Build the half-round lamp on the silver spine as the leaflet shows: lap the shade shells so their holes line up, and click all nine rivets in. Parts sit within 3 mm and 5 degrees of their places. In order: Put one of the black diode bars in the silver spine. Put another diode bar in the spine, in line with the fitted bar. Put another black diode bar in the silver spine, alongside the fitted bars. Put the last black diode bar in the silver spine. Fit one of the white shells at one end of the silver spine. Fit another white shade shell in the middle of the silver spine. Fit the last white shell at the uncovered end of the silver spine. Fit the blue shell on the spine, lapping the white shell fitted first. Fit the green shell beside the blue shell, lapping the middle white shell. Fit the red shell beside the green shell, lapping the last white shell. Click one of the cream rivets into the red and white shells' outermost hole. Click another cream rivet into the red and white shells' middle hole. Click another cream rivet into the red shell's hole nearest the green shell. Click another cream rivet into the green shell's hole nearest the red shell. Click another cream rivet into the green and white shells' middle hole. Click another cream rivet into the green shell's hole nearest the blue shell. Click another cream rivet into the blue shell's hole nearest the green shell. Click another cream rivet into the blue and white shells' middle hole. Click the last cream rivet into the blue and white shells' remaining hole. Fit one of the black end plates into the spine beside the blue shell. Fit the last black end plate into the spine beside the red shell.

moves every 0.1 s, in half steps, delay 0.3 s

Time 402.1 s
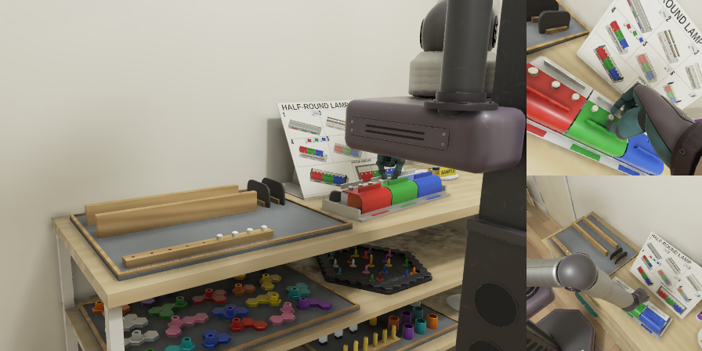C513 R589571577498600500436499577007t515531624i515563625m506544572r490540565l479540558e616442518

R499484496501500496500
R499486496
hold
hold
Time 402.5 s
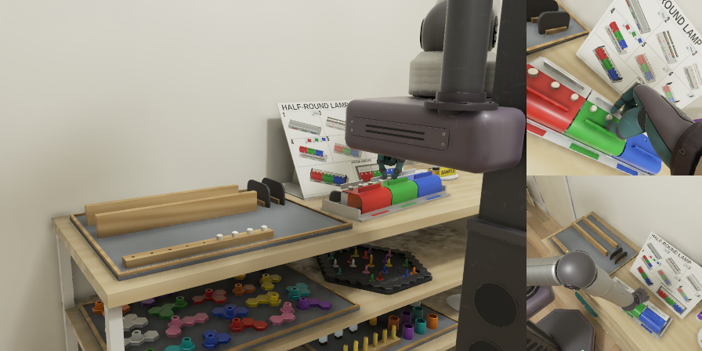C513 R589570577499600500436499577007t515531624i515563625m507544574r490540566l479539559e615440517

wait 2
Rt500505500i500496500
hold
Rt500505500i501496500
Rt500505500i501496500
